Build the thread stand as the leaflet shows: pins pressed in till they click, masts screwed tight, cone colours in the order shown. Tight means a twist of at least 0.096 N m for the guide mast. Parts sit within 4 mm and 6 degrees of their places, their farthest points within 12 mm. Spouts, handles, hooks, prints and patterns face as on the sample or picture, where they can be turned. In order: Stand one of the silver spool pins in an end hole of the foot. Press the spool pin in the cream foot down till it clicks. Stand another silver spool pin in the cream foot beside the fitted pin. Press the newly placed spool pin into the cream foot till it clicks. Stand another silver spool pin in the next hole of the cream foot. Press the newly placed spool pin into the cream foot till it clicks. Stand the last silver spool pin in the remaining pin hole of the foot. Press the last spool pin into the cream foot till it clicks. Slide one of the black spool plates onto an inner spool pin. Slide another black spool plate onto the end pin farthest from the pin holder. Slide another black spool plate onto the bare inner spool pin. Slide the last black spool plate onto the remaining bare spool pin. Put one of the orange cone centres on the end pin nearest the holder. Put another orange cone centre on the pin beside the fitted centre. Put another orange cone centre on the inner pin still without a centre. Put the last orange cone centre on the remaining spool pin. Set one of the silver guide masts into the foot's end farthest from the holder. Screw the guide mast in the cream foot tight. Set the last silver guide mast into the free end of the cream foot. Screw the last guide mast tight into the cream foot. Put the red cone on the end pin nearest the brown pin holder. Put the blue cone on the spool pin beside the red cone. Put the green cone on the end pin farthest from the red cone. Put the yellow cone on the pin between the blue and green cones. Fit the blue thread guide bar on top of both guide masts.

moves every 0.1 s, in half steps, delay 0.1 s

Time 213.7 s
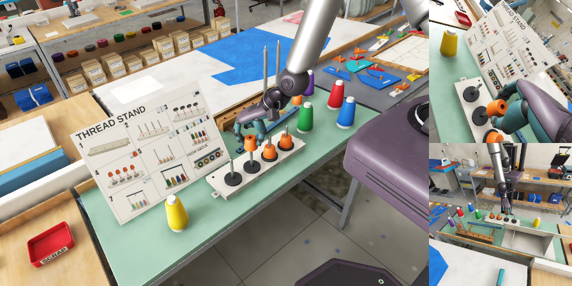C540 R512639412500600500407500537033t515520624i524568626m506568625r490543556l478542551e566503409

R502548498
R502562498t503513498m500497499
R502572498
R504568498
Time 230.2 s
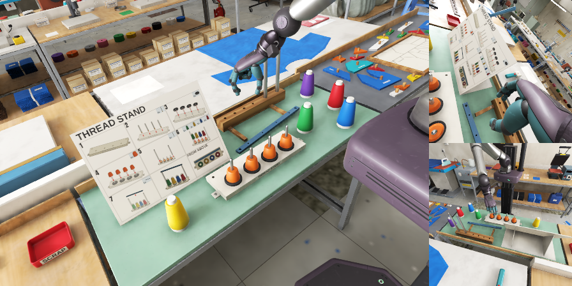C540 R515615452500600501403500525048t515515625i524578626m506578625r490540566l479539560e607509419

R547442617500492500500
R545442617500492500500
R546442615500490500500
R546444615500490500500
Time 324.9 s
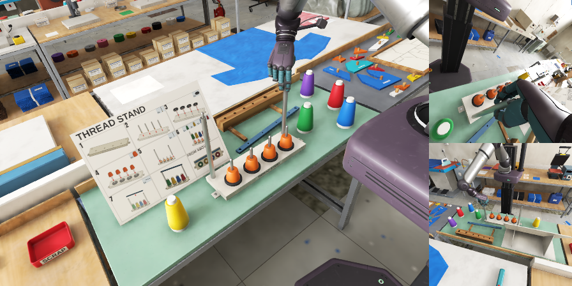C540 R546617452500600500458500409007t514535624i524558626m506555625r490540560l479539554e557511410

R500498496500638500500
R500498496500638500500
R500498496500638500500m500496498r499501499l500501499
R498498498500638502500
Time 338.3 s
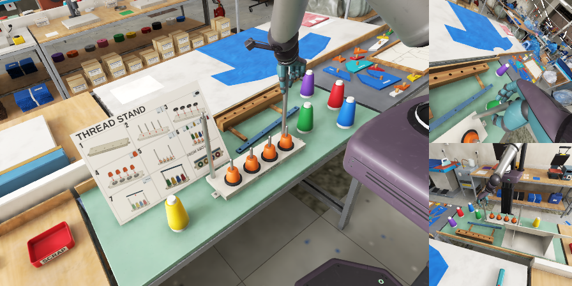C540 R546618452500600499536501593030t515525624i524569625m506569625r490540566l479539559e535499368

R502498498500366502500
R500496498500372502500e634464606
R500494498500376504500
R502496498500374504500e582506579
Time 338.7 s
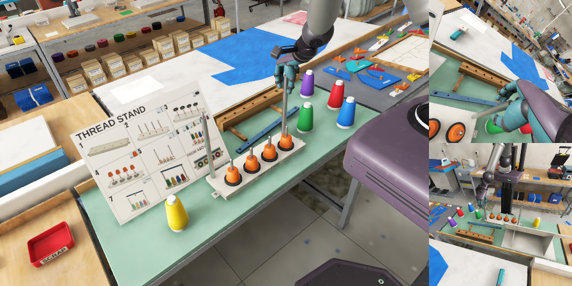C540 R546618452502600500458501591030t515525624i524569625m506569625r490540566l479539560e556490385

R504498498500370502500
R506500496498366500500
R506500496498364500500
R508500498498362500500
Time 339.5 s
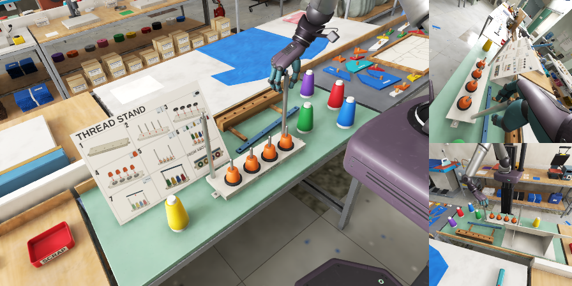C540 R545618452500600501411500454030t515525624i524569625m506569625r490540566l479539560e565502407

R502500500500364498500
R502500500500378498500
R500498500500400498500e440540493
R502498500498434500500e447530485
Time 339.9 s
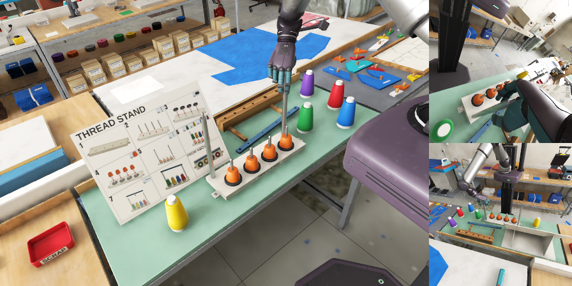C540 R546618452500600501471500404030t515525624i524569625m506569625r490540566l479539560e558512411

R502498498498466500500
R502500498500488500500
hold
hold
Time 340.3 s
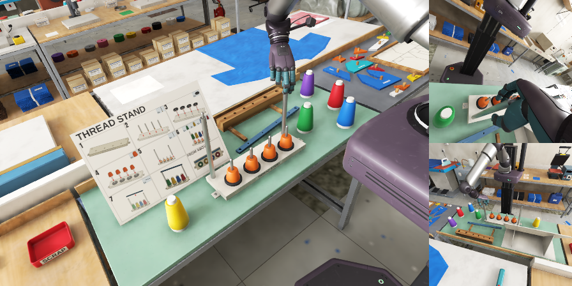C540 R546618452500600500501500400030t515525624i524569625m506569625r490540566l479539560e552515409

Rt500501500i500499500
Rt500505500i500495500m500496500
hold
Rt500505500i500495500m500496500
Rt500504500i500495500m500496500
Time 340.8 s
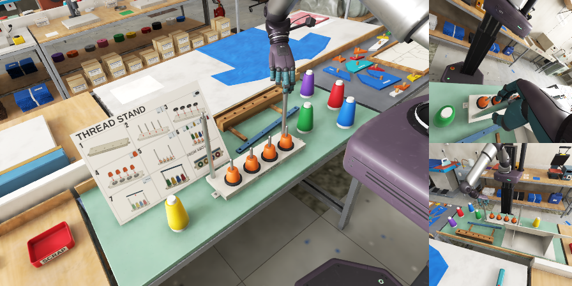C540 R546618452500600500501500400023t515528624i524565625m506567625r490540566l479539560e552515409

Rt500504500i500495500m500496500
Rt500504500i500495500m500496500
Rt500504500i500495500m500496500
Rt500502500m500496500
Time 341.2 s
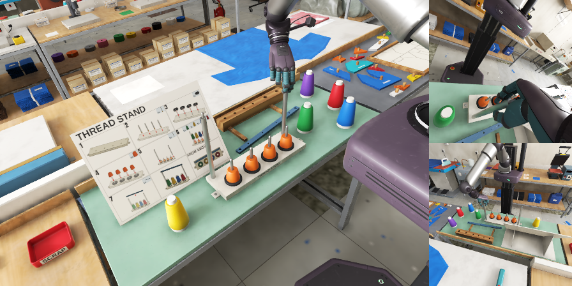C540 R546618452500600500501500400013t515533625i524560626m506562625r490540566l479539560e552515409

Rt500499500i499500500m500496501
Rm500496500
Rt500502499i499498499m500499500
Rt500508498i499494498m500498498r500500499l500500499
Rt501512497i499492498m500496498r500500497l500500497
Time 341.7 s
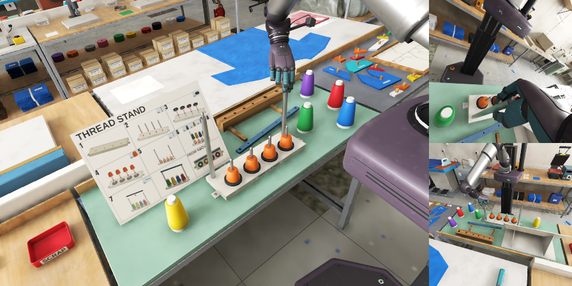C540 R546618452500600500501500400010t515533624i524559626m506558625r490540566l479539559e552515409

Rm500496498l501500497
R502498498500514500500r500500497
R502498498500536500500m500496498r500500497l501501498
R502498498500572500500t501511497l501500498
R502500498500604500500r500500497l500500498
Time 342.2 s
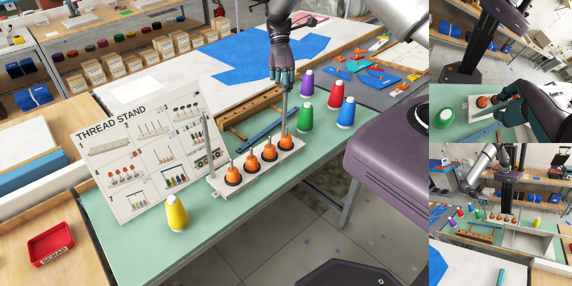C540 R546618452500600500493500400009t515534625i524558626m507558625r490540562l479540556e552515409

R502500500500626500500r500500497l500500498
R502498500500634502500t502512496m499496498l500500498
R502498498500636502500i499493497m499495498r500501497l500501498e536442474
R502498498502636502500l500501498
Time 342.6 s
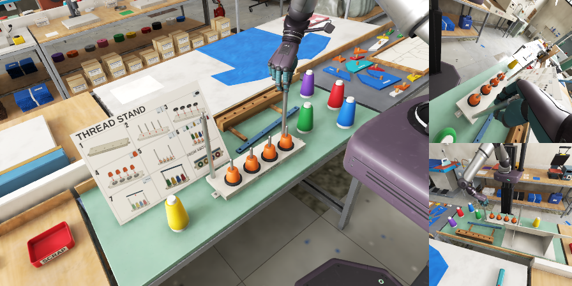C540 R546618452500600500432500427008t515534625i524558626m506557625r491540559l479540553e558509408

R500498498502636500500t503513496i498492497
R500498498500638500500t503515495r499501499l500501499
R498498500500638500500
R498498500502638502500r499502499
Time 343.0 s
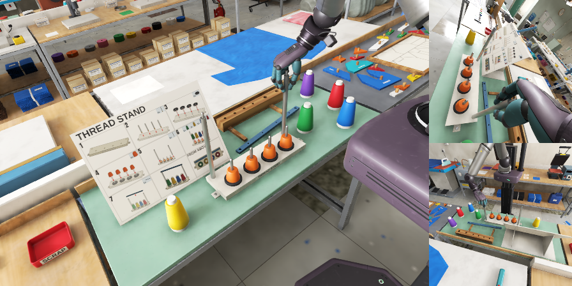C540 R546618452500600500400500501007t515534624i524557625m506556624r490541557l479541551e561498401

R498498500502634500500
R500498500502632500500e458474426
R500498500500632500500
R500498500500634498500
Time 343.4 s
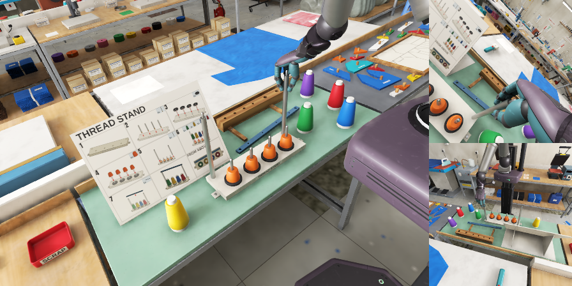C540 R546618452500600500433500574007t514534624i524557625m506556624r490543556l478542551e559491390

R500498500500636498500
R498498500502636498500
R498498500502636498500t504515495i498492497m500498499e389568412
R498498502502636498500
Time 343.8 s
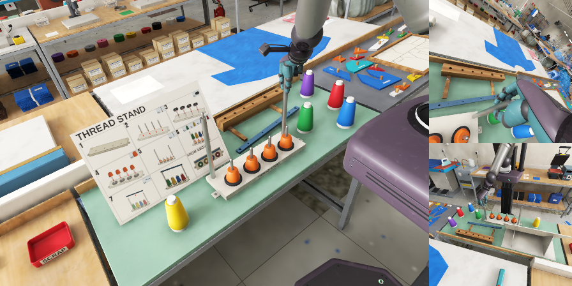C540 R546618452500600499508501600007t515534624i524557625m506556624r490543556l478542551e542495373

R500498502502636498500
R500498502502636498500
R500498502500636500500
R500498502500636500500e474572567
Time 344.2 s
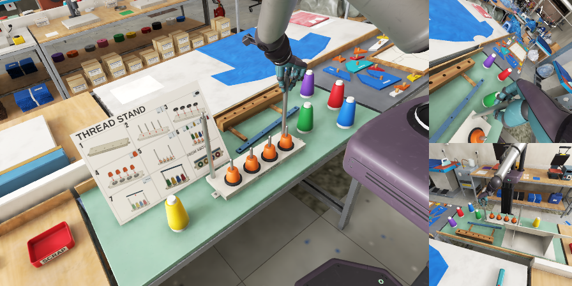C540 R546618451500600500579500561007t515534624i524557625m506556624r490543556l478542551e528507366

R500498502500636500500
R502500502498636500500
R502498502498624500500
R502498502498602500500
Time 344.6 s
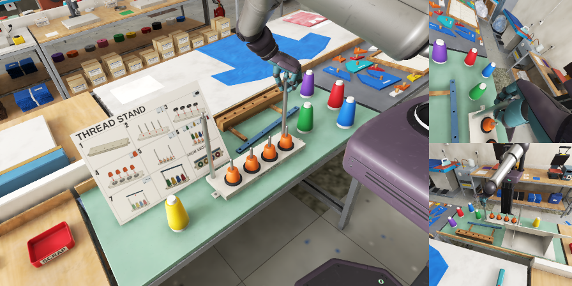C540 R546618451500600501599500483007t515535624i524557626m506556625r490543556l478542551e525519378

R502498502498570500500
hold
R504498502500514500500
hold
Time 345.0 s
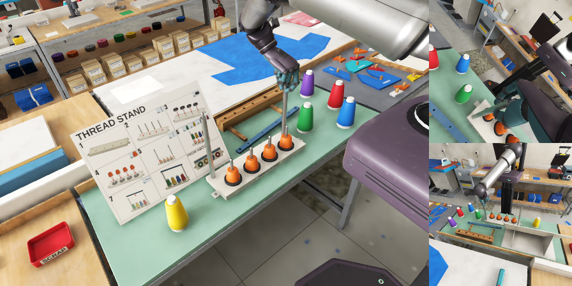C540 R546618452500600499579500438007t515535624i524558626m506556625r490543556l478542551e528524389

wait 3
Ri498490496
R504498502
hold
hold
R504496502t503511497i498492498m500498500
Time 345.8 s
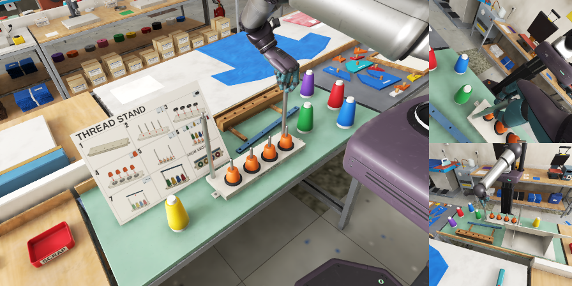C540 R546618452500600500578499437008t515535624i524558626m506557625r490543556l478542551e528525390

Rt501504499i499497499m500499500
R504494502t500499500i500501500m500501500
R504494500500496502500t500497500i500503500m500503500
R504496500500476502500t500495500i500505500m500505500
R504500500500452500500t500490500i500511499m500511499r500498504l500499501
R502502498502418500500t500492500i500508499m501511499r500499504l501498505
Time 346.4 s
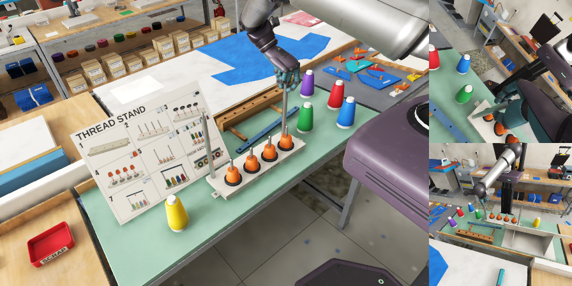C540 R546618452500600499582500443016t514531624i524562626m506562625r490543556l478541551e528524389

R502502498502392500500m501506500r500498507l500499504
R502498498500374500500t501499500l500499503
R502498498500368500500r500500503l500500502
R502498498500366498500m500499500r500500502
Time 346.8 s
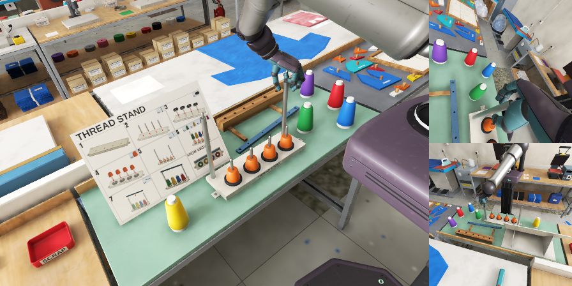C540 R546618452500600500600500503030t515525624i524569625m507570625r490540563l478540556e525518378

R502498498502366500500r500500502l501500502
R502498498502366500500r500500502
R502498498502366500500r500500502l500500502
R502500498500366500500l500500502
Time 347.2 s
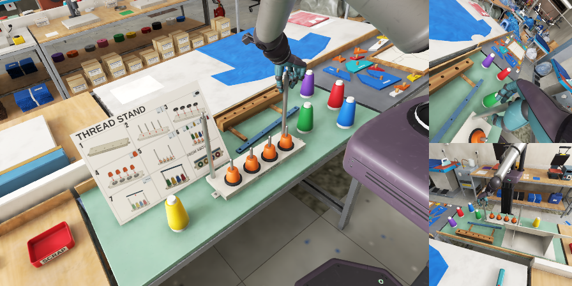C540 R546618452500600499567500574029t515525624i524569625m507569625r490541565l479539558e529506367

R502500498500366500500
R502498498500366500500
R502498498502366502500e623446599
R502496498502370504500
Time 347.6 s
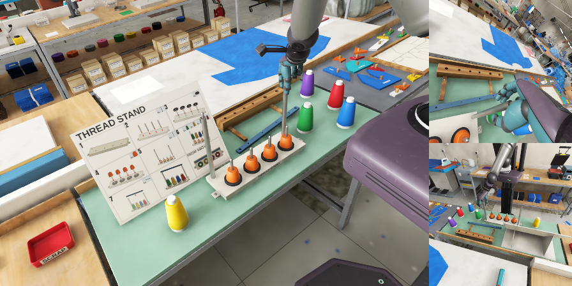C540 R546618452502600499493501600029t515525624i524569625m507569625r490541566l478539559e542495374

R500496498500374504500e617480597
R500496498500374502500
R502496498500370502500
R506500496498368502500e534536572
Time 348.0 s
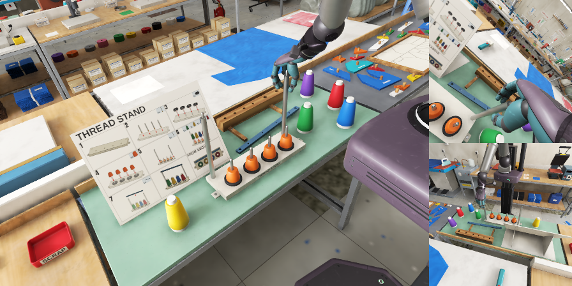C540 R545618452501600501426500567029t515525624i524569625m507569625r490541566l478539559e562490390

R508500496498366500500
R508500496498366500500
R506500498498366500500
R506500500498366500500
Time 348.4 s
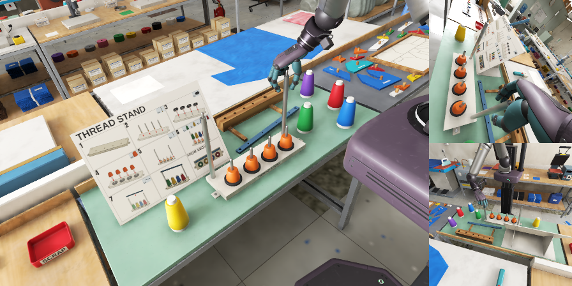C540 R545618452500600501400500493029t515525624i524569625m507569625r490541566l478539559e566496401

R506500500498366500500
R506500500498368500500
R504500498500368498500
R502500500500368498500
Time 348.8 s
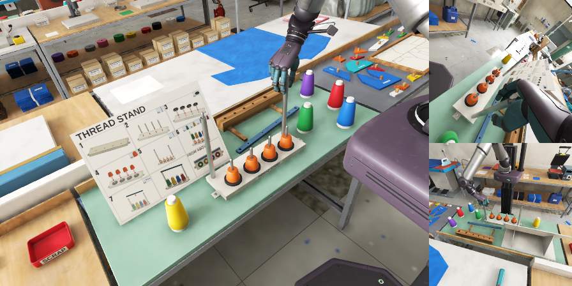C540 R546618452499600500436500423029t515525624i524569625m507569625r490541566l478539559e563507410

R502498500500370498500e432550494
R502498500498386500500e419548477
R500498498498408500500e416542465
R500500498500442500500
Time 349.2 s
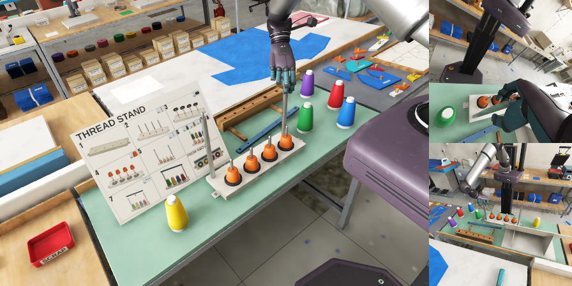C540 R546618452499600500505500400029t515525624i524569625m507569625r490541566l478539559e552515409

hold
hold
hold
hold
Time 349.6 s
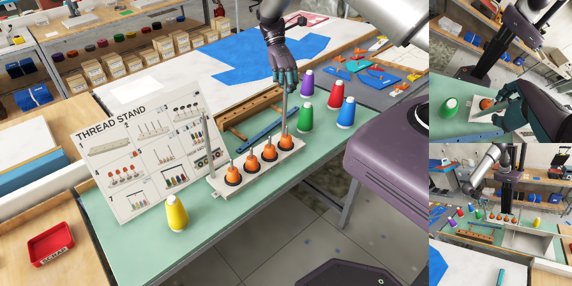C540 R546618452500600500524500403029t515525624i524569625m507569625r490541566l478539559e545518406

hold
R502498498500500500500
R502498498
R500498496
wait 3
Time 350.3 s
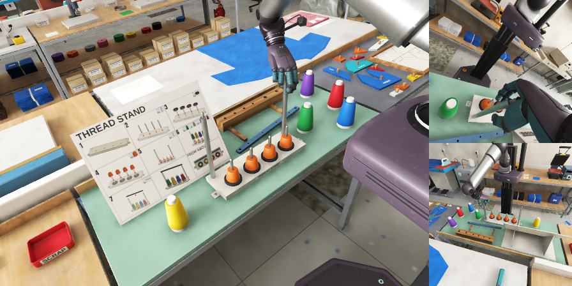C540 R546618452500600500524500403029t515525624i524569625m507569625r490541566l478539559e545518406

hold
Rt500505500i499496500m500496500
hold
Rm500496500
Rt500504500i500497500m500495500
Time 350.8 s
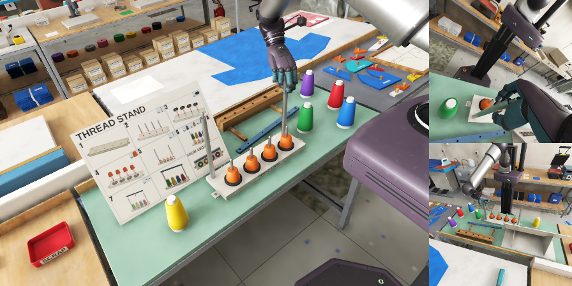C540 R546618452500600500524500403022t515529624i523566625m507566625r490541566l478539559e545518406

Rt500504500i500497500
Ri500497500m500495500
Rt500504500i500497500m500495500
Rt499504500i500497500m500495500
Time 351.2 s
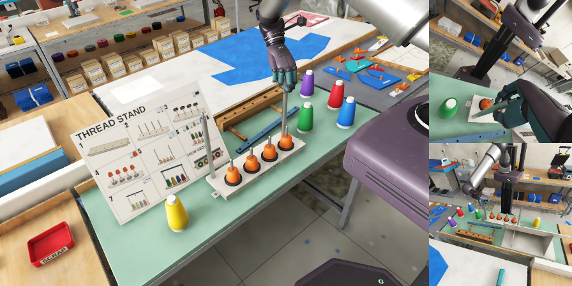C540 R546618452500600500524500403014t516533624i523562625m507560625r490541566l478539559e545518406

Rt499502500i500497500m500495500
Rt500499500i500496501m500501500
Rt500503499i500501500m500498499
Rt501510497i500498499m499495498r500500499l501500499
Rt501515496i499496498m499493497r500500497l501500497
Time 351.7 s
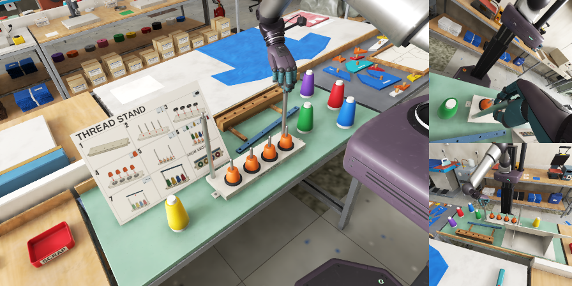C540 R546618452500600500524500403011t515533625i524560626m507559626r490541566l478539559e545518406

Rt501513496i499495498
R504498498500508500500i499495498r500500497
R504498498500528500500r500500497l501500498
R504498498500556500500l501500498
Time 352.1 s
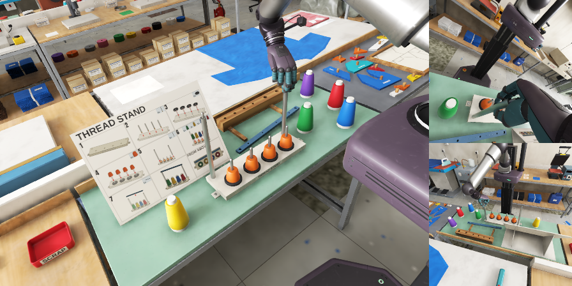C540 R546618452500600500523500403008t515536624i524560625m506557625r490540563l479540557e545518406

R504498498500588500500r500500497l500500498
R504498498500612500500t501513495i499494498m500494497r500500497l500500498
R504498496500626500500t501515495m500493497l500500498
R502498496500630502500t502517494i499493497m500492496r500501497l500501498
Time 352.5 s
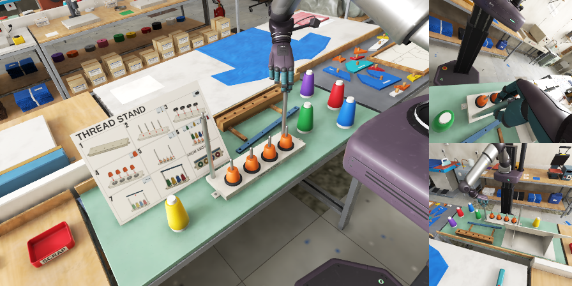C540 R546618452500600500479500402008t515535624i524560625m506557625r490540560l479540554e549516408

R502498496500630502500m500492497l500501498
R502498498500630502500i498494498
R500498498500630500500r500501499l500501499
R500498498500630500500
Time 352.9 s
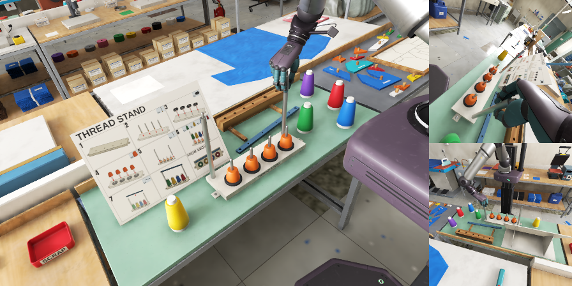C540 R546618452500600500416500445008t515535624i524559624m507557625r490541557l478541552e554508406

R500498498500630500500
R500498498500630500500r499501499
R498498498502630500500
R498498498502630500500
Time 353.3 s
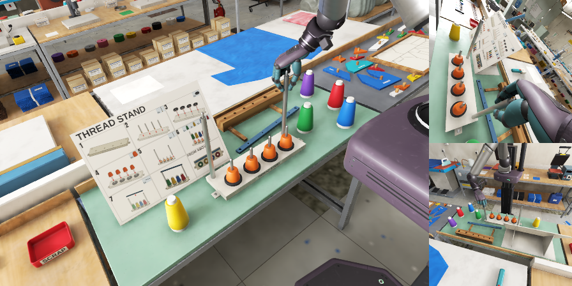C540 R546618452500600500402500520008t515535624i523559625m507556625r490542557l478541551e555499397

R498498498502630500500e468470422
R498498498500630500500
R500498498500630500500
R498498498500630500500
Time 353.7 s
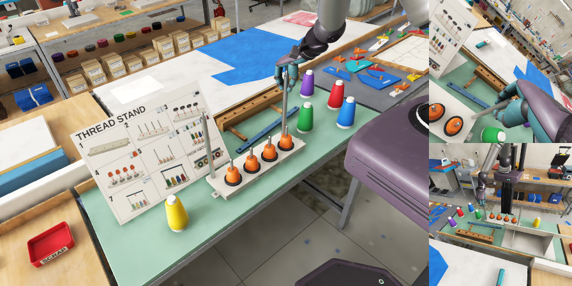C540 R546618452500600500444500583008t515534624i523558624m507556625r489542556l478541551e551493385

R498500500500630500500
R498498500500630500500e424540430
R498498500500630500500e436546454
R498498500502630500500
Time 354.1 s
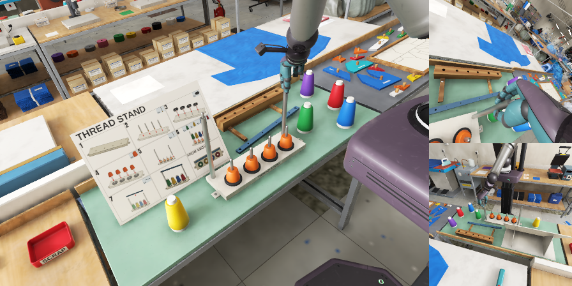C540 R546618452500600499518501598008t515534624i523558624m507556625r489542556l478541551e539497371

R500500502502630500500e456554505
R500500502500630500500
R500500502500630500500
R500500502498630500500
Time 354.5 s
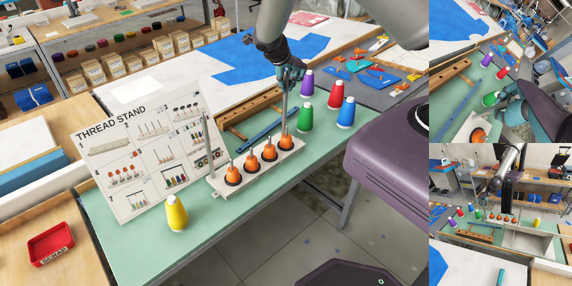C540 R546618451500600500582500557008t514534624i523558624m507556625r489542556l478541551e531505370

R500500502500630500500
R502500500498622500500
R502498500498602500500t508517494m499491495r500501499
R502498500498574500500
